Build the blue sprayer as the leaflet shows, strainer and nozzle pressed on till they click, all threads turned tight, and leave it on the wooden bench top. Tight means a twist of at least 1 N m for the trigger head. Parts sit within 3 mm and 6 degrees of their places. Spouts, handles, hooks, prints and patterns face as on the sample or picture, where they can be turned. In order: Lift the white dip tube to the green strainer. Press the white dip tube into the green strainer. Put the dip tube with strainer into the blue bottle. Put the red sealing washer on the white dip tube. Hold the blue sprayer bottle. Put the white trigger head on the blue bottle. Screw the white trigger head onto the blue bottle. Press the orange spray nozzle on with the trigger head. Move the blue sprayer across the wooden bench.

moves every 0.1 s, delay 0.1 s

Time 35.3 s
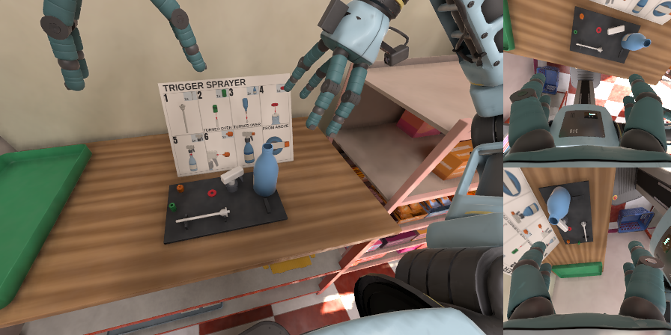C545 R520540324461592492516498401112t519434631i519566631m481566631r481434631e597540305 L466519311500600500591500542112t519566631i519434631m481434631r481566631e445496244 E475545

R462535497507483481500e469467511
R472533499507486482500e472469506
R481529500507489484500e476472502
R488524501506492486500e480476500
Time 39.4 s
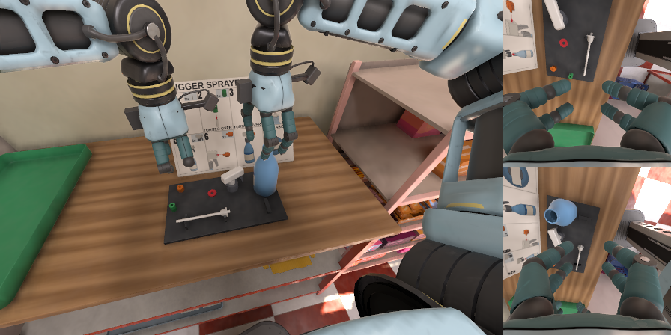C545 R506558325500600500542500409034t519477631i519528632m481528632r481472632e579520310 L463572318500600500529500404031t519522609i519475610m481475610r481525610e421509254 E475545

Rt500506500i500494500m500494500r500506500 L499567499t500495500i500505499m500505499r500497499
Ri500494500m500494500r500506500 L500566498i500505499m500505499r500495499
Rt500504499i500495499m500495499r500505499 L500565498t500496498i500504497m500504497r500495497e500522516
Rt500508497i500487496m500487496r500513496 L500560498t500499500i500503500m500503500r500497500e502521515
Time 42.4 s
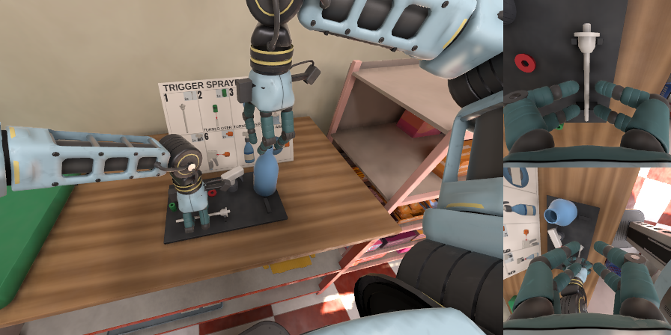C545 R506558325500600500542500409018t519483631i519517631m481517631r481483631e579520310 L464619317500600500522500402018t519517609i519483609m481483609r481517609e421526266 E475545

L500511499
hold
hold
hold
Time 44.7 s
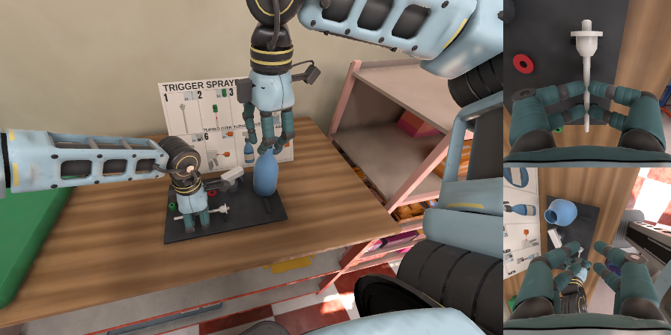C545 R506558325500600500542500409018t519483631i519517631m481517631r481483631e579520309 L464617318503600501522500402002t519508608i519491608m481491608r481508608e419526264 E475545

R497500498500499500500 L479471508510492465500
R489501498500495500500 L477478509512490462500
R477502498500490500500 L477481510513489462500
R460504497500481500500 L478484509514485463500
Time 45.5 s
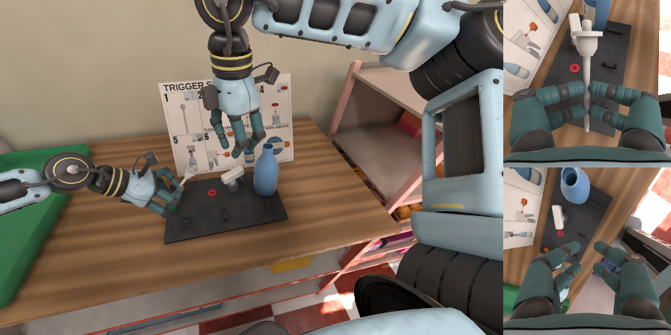C545 R487560324501600500569499427018t519483631i519517631m481517631r481483631e558517315 L452600325566563542553500415002t519508608i519491608m481491608r481508608e382544235 E475545

R431508495500467501500 L490494504518467481500
R431508495500467501500 L491494504520467482500
R431508495500467502500 L491493504521466484500
R431506495500467502500 L491493504523466487500
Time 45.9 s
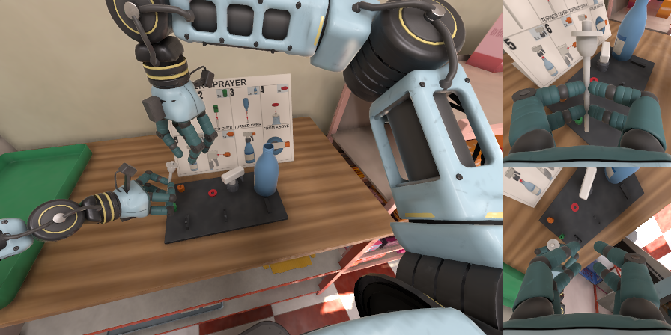C545 R463563323502600499591498458018t519483631i519517631m481517631r481483631e535519314 L448598328554537576581500442002t519508608i519491608m481491608r481508608e380544229 E475545

R435506496501469502500 L490494504523466490500
R454511496501478501500 L491497504521469493500
R475517497501488501500 L493500503519473495500
R492520499 L497505502513482497500
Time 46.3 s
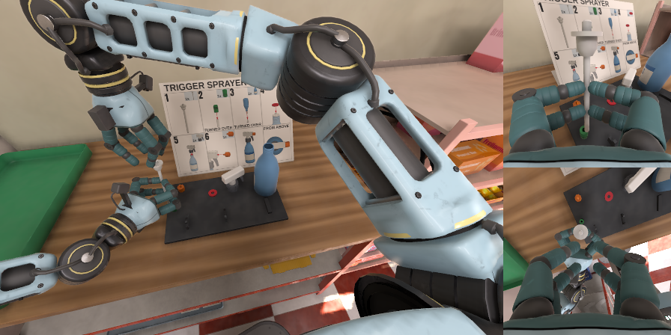C545 R444566321501600499599499489018t519483631i519517631m481517631r481483631e517524309 L444596330525510596597500475002t519508608i519491608m481491608r481508608e383549237 E475545

R500519500 L500509501508489499500
R502513500 L501508500
hold
hold
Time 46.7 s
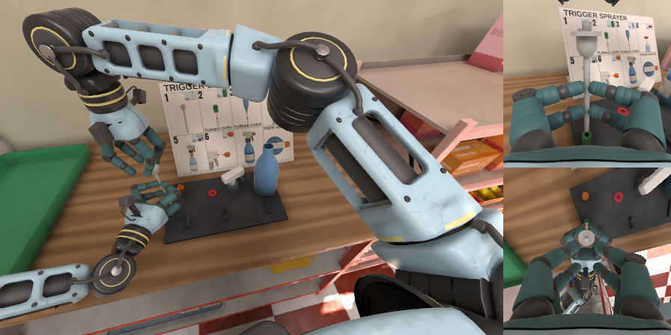C545 R442572321501600500600499491018t519483631i519517631m481517631r481483631e517526310 L443598330512500599599500488002t519508608i519491608m481491608r481508608e384555240 E475545

hold
Lt500496498i500508493
hold
hold
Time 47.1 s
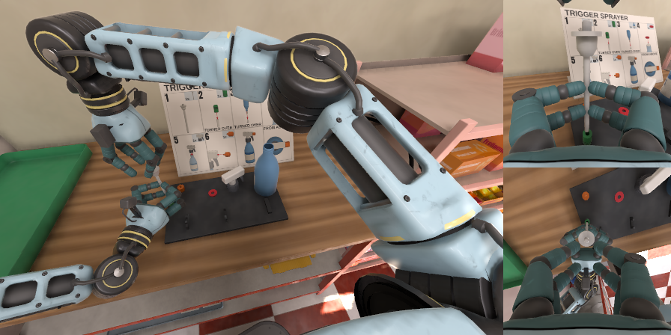C545 R442572321500600500600500491018t519483631i519517631m481517631r481483631e517526310 L443598330512500599599500488002t519508608i519491608m481491608r481508608e384555240 E475545

hold
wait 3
R503500500 L502500501
R504500500
hold
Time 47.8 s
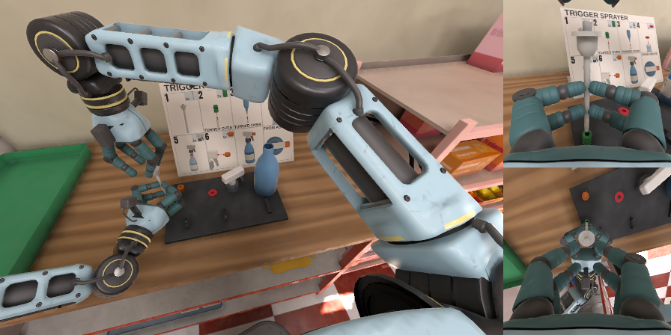C545 R443572321500600500600500491018t519483631i519517631m481517631r481483631e518526310 L443598330512500599599500488002t519508608i519491608m481491608r481508608e385555241 E475545

L502499500
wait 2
L501500499
L502502499
L502504499
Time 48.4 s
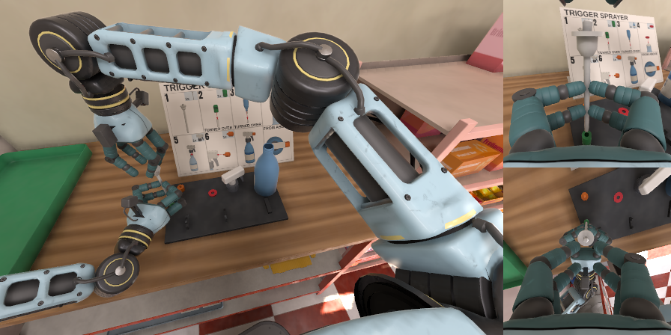C545 R443572321500600500600500491018t519483631i519517631m481517631r481483631e518526310 L443598330512500599599500488002t519508608i519491608m481491608r481508608e385555241 E475545

L502505499
L501505499
L501505499
L501505499
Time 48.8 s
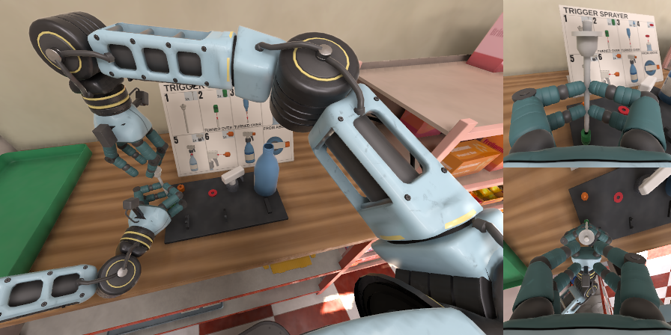C545 R443572321500600500600500491018t519483631i519517631m481517631r481483631e518526310 L444600330512500599599500488002t519508608i519491608m481491608r481508608e385556241 E475545

L501505499
L501504499
hold
L501501500
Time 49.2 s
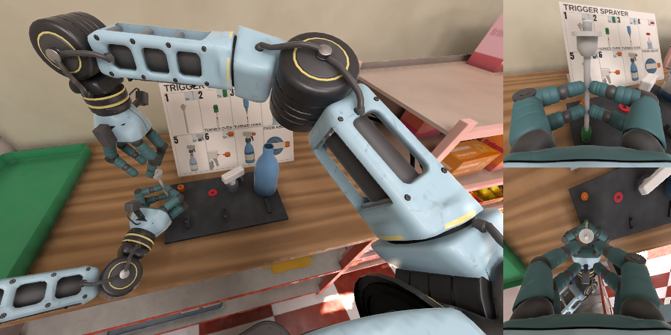C545 R443572321500600500600500491018t519483631i519517631m481517631r481483631e518526310 L444602330512500599599500488002t519508608i519491608m481491608r481508608e385557242 E475545

hold
hold
hold
R501502499
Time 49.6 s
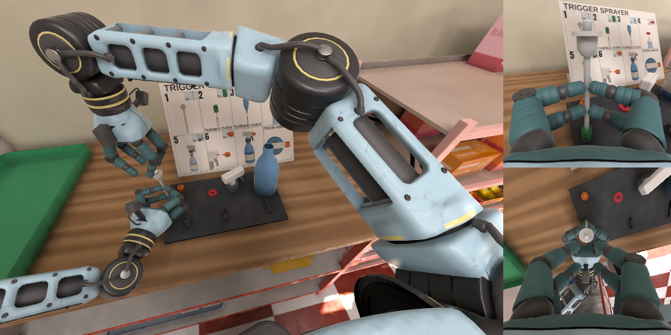C545 R443572321500600500600500491018t519483631i519517631m481517631r481483631e518526310 L444602330512500599599500488002t519508608i519491608m481491608r481508608e385557242 E475545

R500506499500500501500
R500508500
R501508500
R501510499 Li500508495
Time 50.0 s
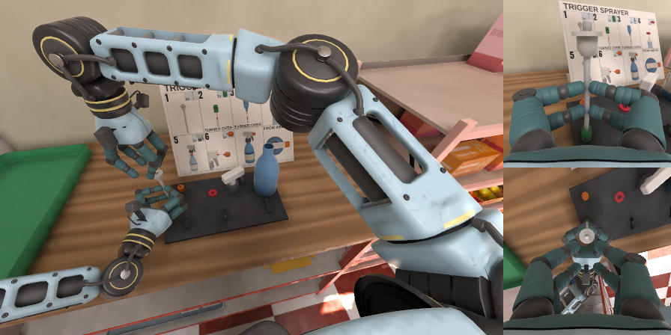C545 R442574322500600500600500491018t519483631i519517631m481517631r481483631e518527311 L444602330512500599599500488002t519508608i519491608m481491608r481508608e385557242 E475545

R501514499
R501515499
R501514500
R502509499
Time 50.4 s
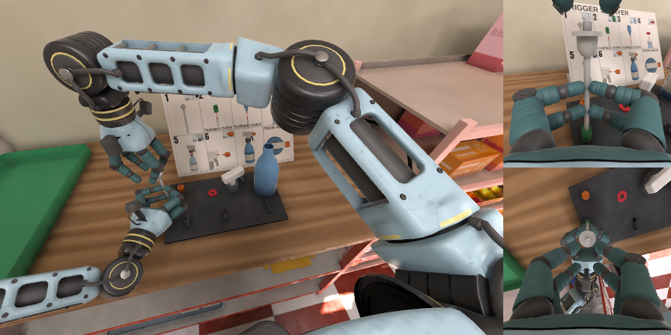C545 R442578321500600500600500491018t519483631i519517631m481517631r481483631e518528312 L444602330512500599599500488002t519508608i519491608m481491608r481508608e385557242 E475545

hold
hold
hold
Rt500504501i500495500m500495500r500505500
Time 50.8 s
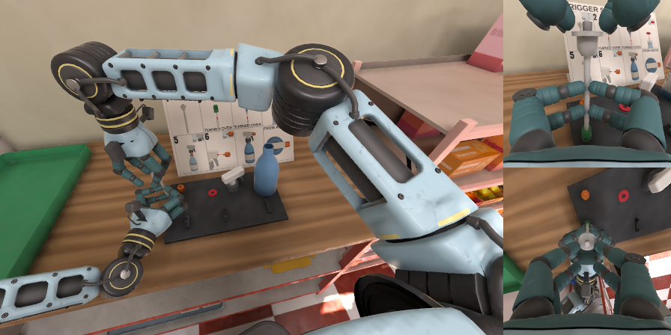C545 R442580321500600500600500491018t519483631i519517631m481517631r481483631e519529312 L444602330512500599599500488002t519508608i519491608m481491608r481508608e385557242 E475545

hold
Rt500504500i500495500m500495500r500505500
Rt500506500i500495500m500495500r500505500
Rt500506500i500495500m500495500r500505500
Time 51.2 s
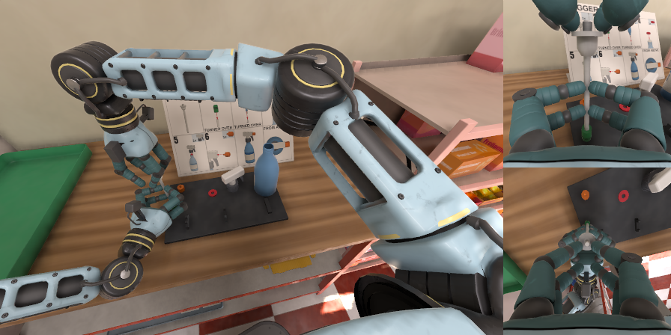C545 R442580321500600500600500491010t519487631i519513631m481512631r481488631e519529312 L444602330512500599599500488002t519508608i519491608m481491608r481508608e385557242 E475545

Rt500501500i500499500m500495500r500505500
Rt500500499i500499499m500495500r500505500 L501499499
Rt500504498i500495498m500499499r500501499
Rt500509497i500489496m500494497r500506497
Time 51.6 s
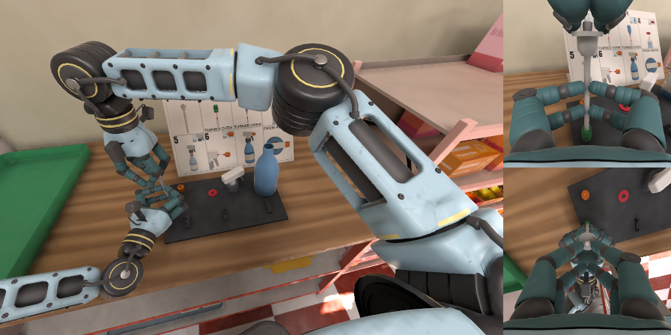C545 R442580321500600500600500491009t519488632i519513632m481507631r481493631e519529312 L444602330512500599599500488002t519509609i519491608m481491608r481508608e385557242 E475545

Rt500512495i500483493m500488493r500512493
Rt500514494i500480491m500485492r500515492
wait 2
R501501500 Lt500497498i500504497m500504497r500496498
R501503500 Lt500501500i500499500m500499500r500499500
R501505500 Lt500502500i500498500m500498500r500502500
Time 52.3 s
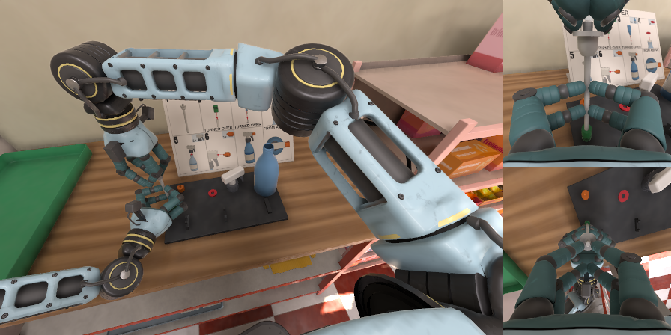C545 R442580321500600500600500491008t519489632i519513632m481506630r481494630e519529312 L443602330512500599599500488002t519509609i519491608m481491608r481509608e385557242 E475545

R501507499 Lt500504500i500496500m500496500r500504500
R502507499 Lt500504500i500496500m500496500r500505500
R502509499
R501510500 Lt500502500m500499500
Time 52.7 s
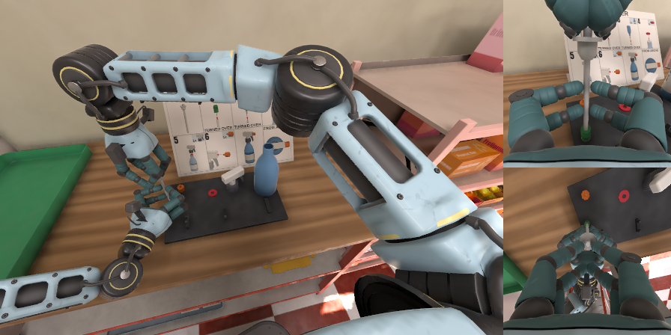C545 R442581322500600501600501491009t519489631i519514632m481506630r481494630e519530313 L443602330512500599599500488010t519513609i519487609m481487608r481512608e385558242 E475545

R500512501 Lt500502500m500499500
R500513501 Lr500501500
R501515500
R501517500
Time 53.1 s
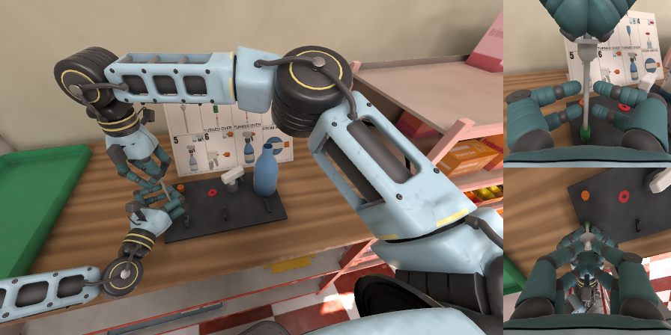C545 R442582322499600502600501491009t519489631i519514631m481506630r481494630e518530313 L443602331512500599599500488014t519515609i519486609m481485608r481514609e385558243 E475545

R501519501
R500501502499500500500
hold
hold
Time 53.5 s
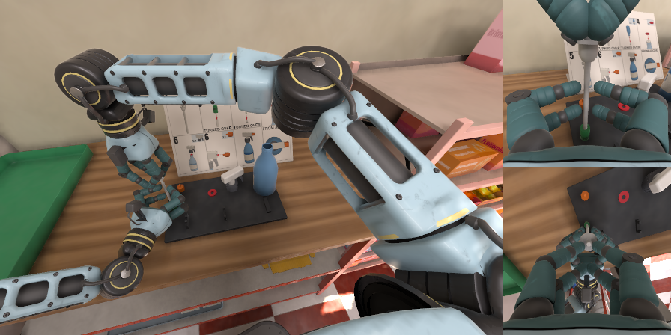C545 R442582322500600503600501491009t519490631i519514631m481506630r481494630e518530313 L443602331512500599599500488014t519515609i519485609m481485609r481515609e385558243 E475545

R501501499
hold
hold
R501502499498499500500 L500500493t500508500i500491500m500491500r500509500e496506492
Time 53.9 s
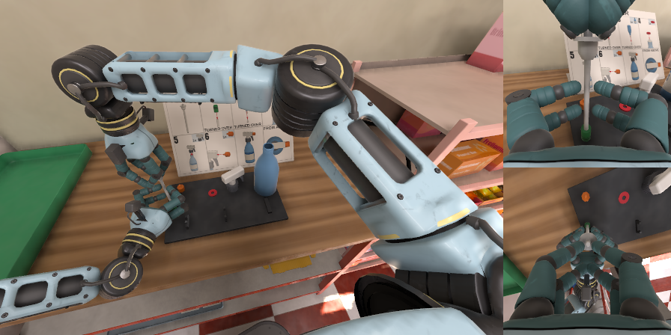C545 R442581322500600502600501491009t519489631i519514632m481506630r481494630e519529313 L443602330512500599599500488014t519515609i519485609m481485609r481515609e385557242 E475545

L499500486t500510501i500489501m500489501r500511501e493510485
L498500477t500509501
R501500499 L497499473m500495501
R502492500 L498500475
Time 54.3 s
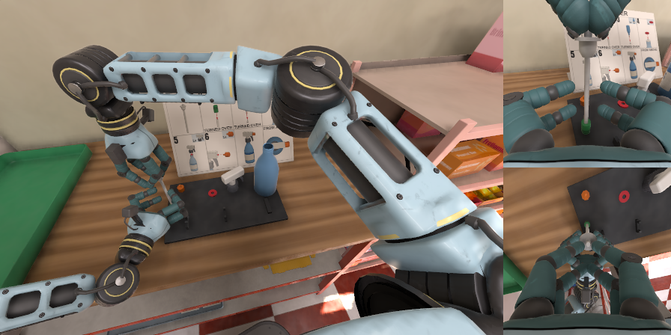C545 R442581322500600500600500491009t519489631i519514632m481506630r481494630e518530313 L443602325512500599599500488033t519525610i519476610m481476609r481524609e382560236 E475545

R502481500 L499500481
R502463500 L500500489
R503448499 L501499495500501500500
R506438497 L503499500496505501500e497497492
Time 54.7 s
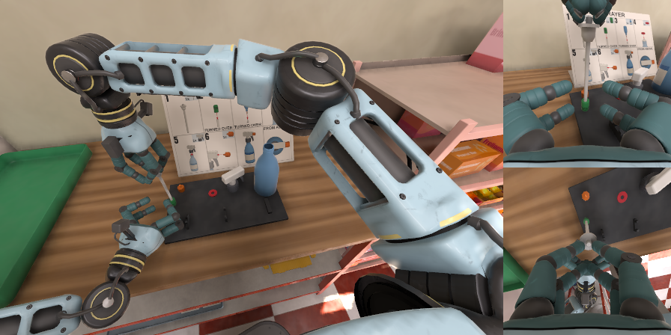C545 R442574322500600500600500491009t519490631i519514632m481506630r481494630e518526310 L442602319512500599599500488035t519525610i519475610m481475610r481525609e381560232 E475545

R512435495 L505499503491510502500e494491486
R520436493 L508498507483517504500e493478484
R528438492 L512498510477523507500
R534441492500501500500 L515497512474528510500
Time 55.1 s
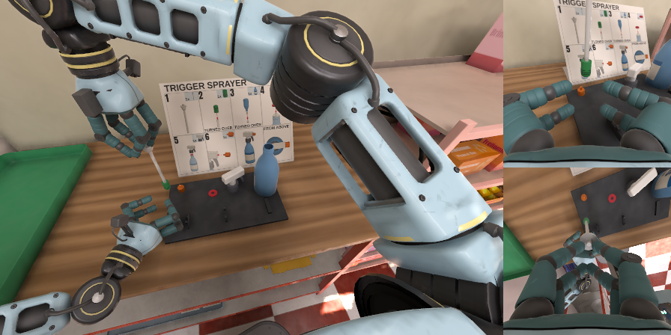C545 R446553320499600500600501492009t519490631i519514632m481506630r481494630e521518307 L444603321524513596597500475035t519525610i519475610m481475610r481525609e379554228 E475545

R538445494500503500500e523472491 L516497512473530512500
R546458504500508499500e533475495 L516497512473531514500
R553473514500514499500e543478499 L516497512473530517500
R559487524499520499500e551486505 L517498514473526521500
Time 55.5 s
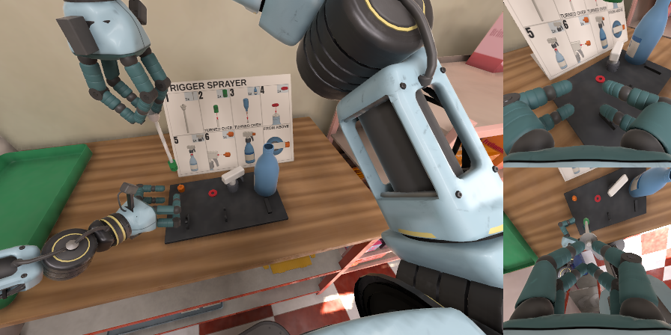C545 R457537319499600501599501488009t519490631i519514632m481506630r481494630e527511305 L449603325548541578585501448035t519525610i519475610m481475610r481525609e381541231 E475545

R562495529499523500500 L519500516472521524500e559441551
R563499531499524500500 L522504517471512527500e577445553
R562500531500524500500 L523507517470502530500e591456552
R561500530500524499500 L523510517470494531500e596473549
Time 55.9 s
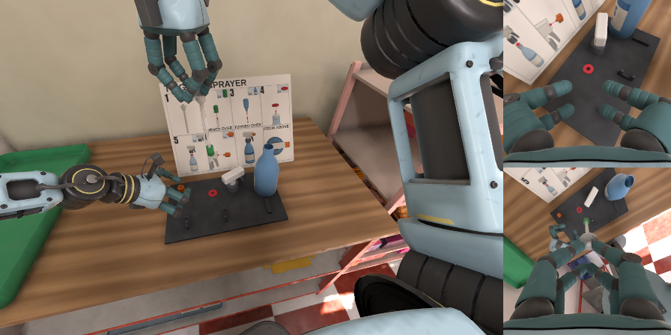C545 R479533329499600500592501461009t519490631i519514632m481506630r481494630e549507308 L456605330547577542568499426035t519525610i519475610m481475610r481525609e406517251 E475545

R560500530500523499500e542501498 L524511516471490530500e588498545
R555500527500521499500e536501495 L523512515473488527500e573521541
R547500523500519499500e529502496 L521511513476489523500e557537537
R534499517500515499500e520503498 L516509510481491518500e541540529
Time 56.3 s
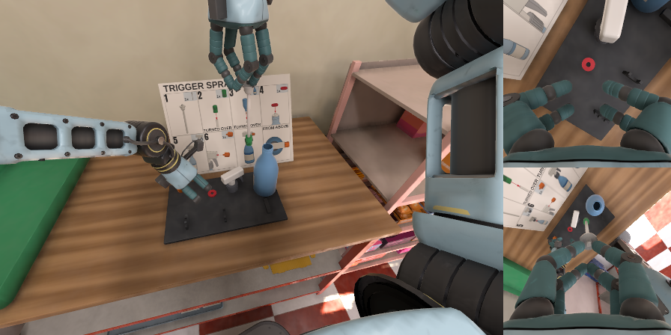C545 R498533340499600500579501438009t519490631i519514632m481506630r481494630e562508307 L462609335515598515575499434035t519525610i519475610m481475610r481525609e431520265 E475545

R523499512500510499500 L510506506487494512500e527536522
R512499506501506499500 L505503502493496507500e515524513
R505499501
hold
